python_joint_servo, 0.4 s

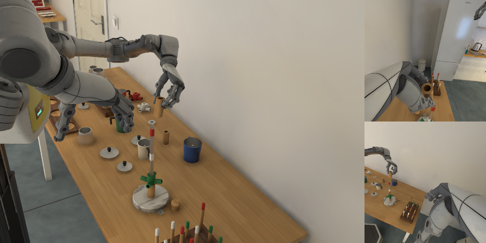R joints 66 133 -41 113 150 -74 -8, 363 -464 689, -11 24 -96, 90 43 0, 104, tips 9 -10 133, 25 112 135, 7 113 135, -11 113 131. L joints 46 55 -30 125 98 -65 36, 517 83 446, -45 -46 -77, -71 70 0, 24, tips 15 -28 134, 26 -68 135, 7 -68 135, -11 -46 60. Torso joints 901. Base. Camera 470 -1054 1059, 9 85 -52, 100 -7 6
right.servo_j([1.155, 2.319, -0.710, 1.967, 2.623, -1.298, -0.144])
right.gripper.move(0.104)
right.move_thumb(0.009, -0.010, 0.133)
right.move_index(0.025, 0.112, 0.135)
right.move_middle(0.007, 0.113, 0.135)
right.move_ring(-0.011, 0.113, 0.131)
left.servo_j([0.803, 0.967, -0.521, 2.174, 1.709, -1.131, 0.630])
left.gripper.move(0.024)
left.move_thumb(0.015, -0.028, 0.134)
left.move_index(0.026, -0.068, 0.135)
left.move_middle(0.007, -0.068, 0.135)
left.move_ring(-0.011, -0.046, 0.060)
torso.move(0.901)
base.move(0.000, 0.000, 0.000)

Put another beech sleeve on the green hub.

left.servo_j([0.806, 0.958, -0.520, 2.165, 1.731, -1.139, 0.604])
left.gripper.move(0.009)
left.move_thumb(0.014, -0.037, 0.132)
left.move_index(0.025, -0.063, 0.134)
left.move_middle(0.007, -0.065, 0.134)
